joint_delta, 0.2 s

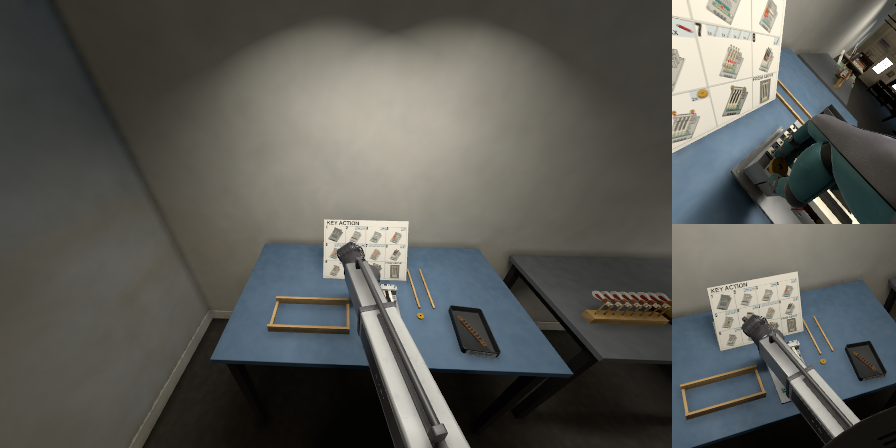R joints -13 85 163 -32 -85 93, 712 56 113, -1 8 -100, 23 -97 -8, 19, tips 15 29 122, 23 64 123, 6 63 122, -8 28 65, -17 30 57. Torso joints 693. Base. Camera 43 174 872, 83 2 -56, 3 -100 0

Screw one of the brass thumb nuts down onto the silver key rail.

R502503546528354719485t503524491i498486496m500492497r500500499l501500501 B500500500
